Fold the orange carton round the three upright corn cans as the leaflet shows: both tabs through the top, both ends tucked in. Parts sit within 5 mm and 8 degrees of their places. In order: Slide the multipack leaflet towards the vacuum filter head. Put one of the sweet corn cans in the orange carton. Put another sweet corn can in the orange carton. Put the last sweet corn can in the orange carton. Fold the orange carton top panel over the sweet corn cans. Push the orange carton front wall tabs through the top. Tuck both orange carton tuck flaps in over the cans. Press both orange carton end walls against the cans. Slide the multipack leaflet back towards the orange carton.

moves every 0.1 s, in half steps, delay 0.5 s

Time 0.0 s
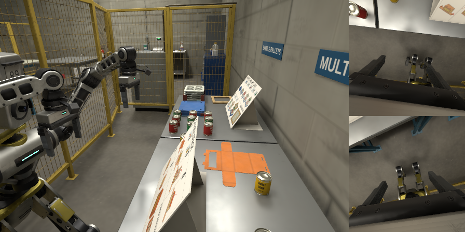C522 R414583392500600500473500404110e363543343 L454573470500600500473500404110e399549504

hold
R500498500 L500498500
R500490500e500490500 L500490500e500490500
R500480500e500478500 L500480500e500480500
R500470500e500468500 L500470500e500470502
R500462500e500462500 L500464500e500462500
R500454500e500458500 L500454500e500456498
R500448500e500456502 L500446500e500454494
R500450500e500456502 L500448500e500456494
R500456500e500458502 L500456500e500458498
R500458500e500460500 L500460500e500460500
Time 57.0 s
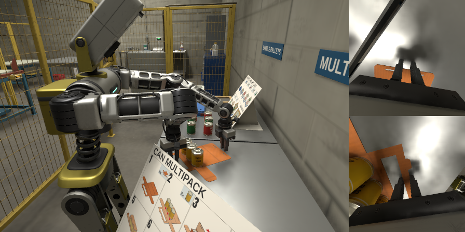C522 R501640446500600500409500459017e509547386 L566640476505600506536503407020e502557499

L490498496488500498500
L490496496479498495500
R502502500500500500500 L490494496473494492500
L490494496473490492500
L490492496476488496500
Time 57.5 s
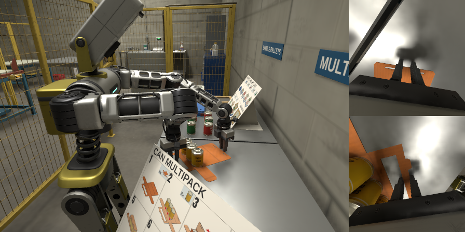C522 R501640446500600500409500459017e509547386 L565640475506600506536503407020e502556501

L490488496481490503500
L491482494489496508500
L489478494492500511500
L489474494494502511500
L489472494494500513500e503482496
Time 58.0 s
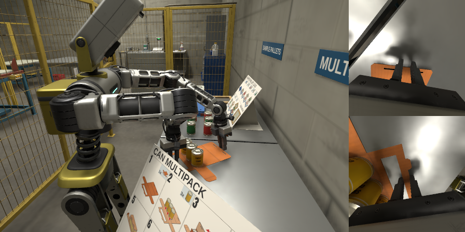C522 R501640446500600500409500459017e509547386 L564638475514598489540484410020e499555513

L487468494496500513500e505482495
R504500501500500502500 L485466492497502516500
R504494501494500511500 L481466491497504518500
R506486501491502521500 L480468489497504518500
R508480503487502528500 L478470488499502516500
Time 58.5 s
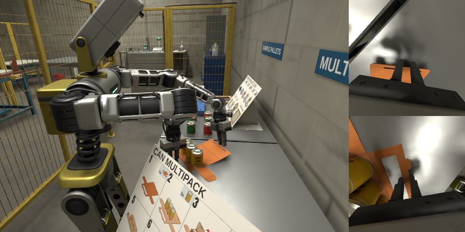C522 R501640446500600500409500459017e509547386 L563633475511597480544477413020e497554516

R510478504487502530500 L478472488501502516500
R512478504487500530500 L476476488501502516500
R512478504485500532500 L476478488501502516500
R513478506485500532500 L478482488502502514500
R511480506487502528500 L481486491500500512500
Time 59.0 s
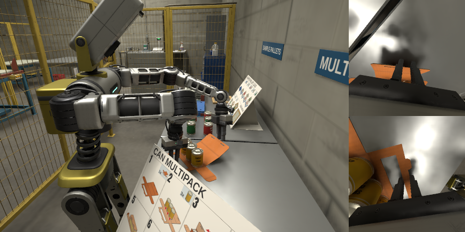C522 R501639446491599496409490459017e509548386 L560624473498597477546481413020e498550515

R507486505493502517500 L487498494
R504494503497500506510 L492510497500500502500
R502498500500500500507 L496518499
R500496500501500496500 L498520500
R494486497507500485500
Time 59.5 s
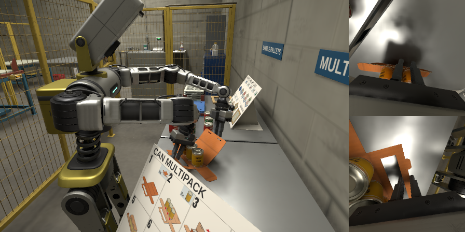C522 R502633447461591482418457463017e507555392 L555617471485597479546488412020e499548512

R483478491513500472500
R468488485516500466500
R457510481516500464476
R462530484516500464500 L500502500
R475540490516500466500
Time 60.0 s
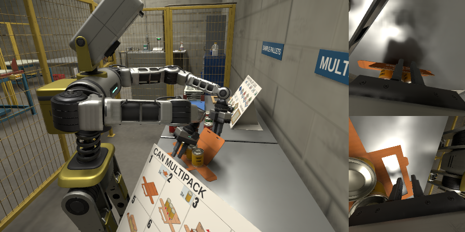C522 R503631448455587480421451465024e505556395 L553620470482596479547489412020e499549512

R488542496514500466500
R498538500513500470500
R500522500509500481500e498494510
R500508500e499492504
hold
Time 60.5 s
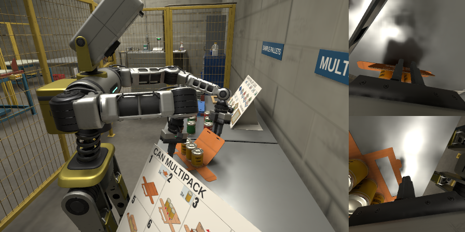C522 R496632444484598493410482460000e509545384 L553620470482596479547489412020e499549512

hold
R513500504504498490500 L498500502
R523502508509496481500 L495500503500498500500
R517496507512498476500 L496498501502498498500
R510488504513500472500 L494496499507502497500
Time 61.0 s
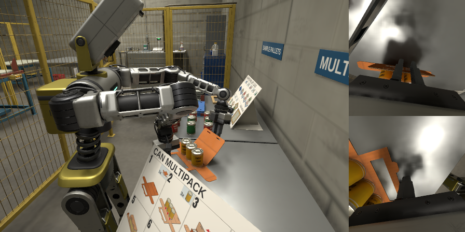C522 R494639443505600502409505459000e509542386 L553620470482596479547489412020e499549512

R510480504513500470500 L489492494511504494500e499476504
R512476504513500470500 L483486491514504490500e496468510
R515476507513500472500 L480482489516504486500e494462511
R517476507513500472500 L476478488517502484500
R521476509513500472500 L472476485514504490500
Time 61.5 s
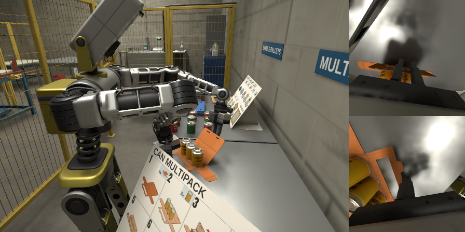C522 R497639444516598508411518459000e508541387 L552620470483596479547490413020e499549513

R521476509512500474500 L470478485509504495500
R523478510512500476500e496498513 L462478482
R521480509510500477500 L453476478
R520482511507500481500 L443482475
R519486509506500487500 L441488474
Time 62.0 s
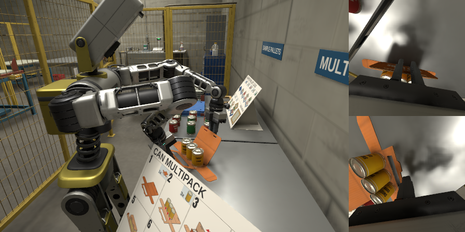C522 R500633446542589519419546463000e508539388 L547616468492599493544497410020e498540515

R519488509506500489500 L441498474e495484503
R521490509504500490500 L445504475
R523492510504500490500 L451508476
R523496510503500492500 L460512481
R523500510503500494500 L470516485
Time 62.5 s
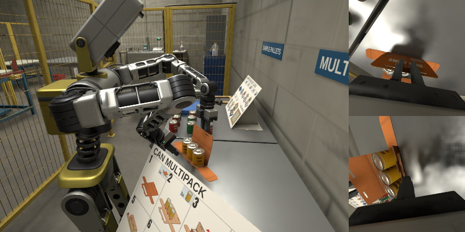C522 R506627448560576527431566468000e507539391 L536610463494600497542500409020e496534518

R523502510503500494500 L475522490
R517506507 L483526493
R511508506 L487526494
R506506503 L491524494
L492522497
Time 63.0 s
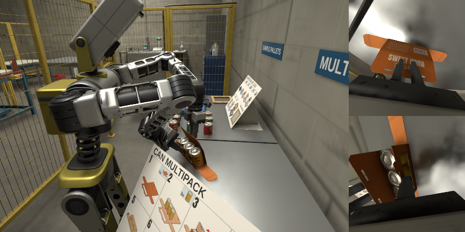C522 R511625451566569530438572471000e507539391 L523611456494600497542500409020e495532519

L498520500
L498518500
L500514500
L500512500
hold
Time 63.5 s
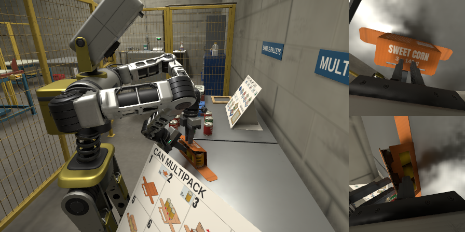C522 R515625453568567531440575472000e507540391 L518617454494600497542500409020e496535518

hold
R490502496497500506500 L500480500
R479500491494500511500 L500450502e491468507
R468488485491500519500 L498418514
R460476481488500526500 L491402529500504500500
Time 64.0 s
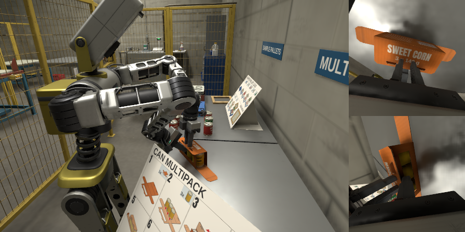C522 R515626453568567531439574472000e507540391 L518620454494600497542500409020e496537517

R458464481485500532500e496442475 L482398548500520500500
R463458480484500534512e493436470 L477408565500538500492
R495456471488500526500e494440452 L470434586500552500500
R533462459491498521500 L463462603500560500500
R566484444489498518500 L462494609498566500500
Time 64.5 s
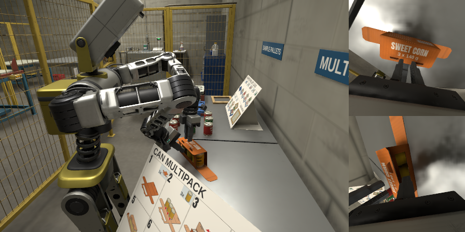C522 R511625451562573528434568469000e507538390 L518611455494600497542500409020e494531519

R582504430489498520500 L464524608498570500500
R589516423488498522500 L469560594500574500500e428544557
R590520421486498524500 L473586577500574500500e448544536
R588522421486498524500 L481604556500574498500e466542523
R585524425486496524500 L487612540500572498500
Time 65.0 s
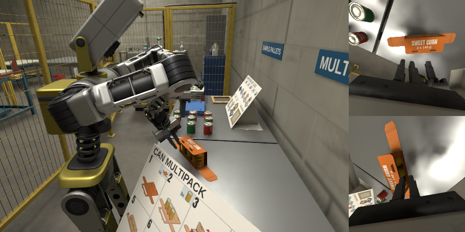C522 R507615443541589519419545462012e506523379 L511590475494600498507499400012e478525537

R574534431486496522500 L490606527500568498500
R560544443486496522500 L495592519500562498500
R536550463487498520500 L496576512500556498500
R515552484489498516500 L499560506498546500500
R503542494494498509500 L500540502498528500500
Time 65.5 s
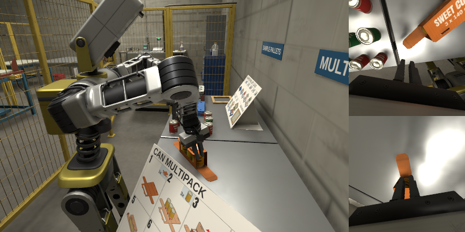C522 R530618423521597508413523457012e505524361 L503607497495600500444497417012e461537551

R500528498 L500524500e504516501
R500514500498500500500 L500512498e502512500
L500504500e502504500
Le502500500
hold
